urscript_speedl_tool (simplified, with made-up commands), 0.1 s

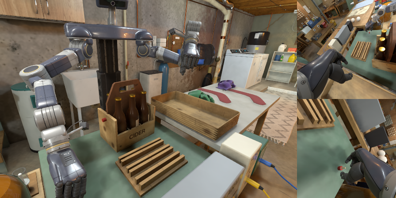R -211 422 293, -14 97 -22, 84 0 -54, 20, tips 15 22 124, 15 71 125, 6 43 74, -10 41 66, -21 39 59. L 170 130 719, -17 98 1, 5 -1 100, 20, tips 15 -23 125, 15 -72 125, 6 -44 74, -10 -40 66, -21 -39 59. Base. Camera 463, 1 36 93, 100 -3 0

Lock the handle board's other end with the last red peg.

right: speedl(in_tool([0.017, -0.002, 0.072, 0.00, 0.00, 0.00]), a=5)
right: rq_move(215)
right: set_thumb([0.000, 0.000, 0.000])
right: set_index([0.000, 0.000, 0.000])
right: set_middle([0.000, 0.000, 0.000])
right: set_ring([0.000, 0.000, 0.000])
right: set_little([0.000, 0.000, 0.000])
left: speedl(in_tool([0.000, 0.000, 0.000, 0.00, 0.00, 0.00]), a=5)
left: rq_move(203)
left: set_thumb([0.000, 0.000, 0.000])
left: set_index([0.000, 0.000, 0.000])
left: set_middle([0.000, 0.000, 0.000])
left: set_ring([0.000, 0.000, 0.000])
left: set_little([0.000, 0.000, 0.000])
set_base([0.000, 0.000, 0.00])
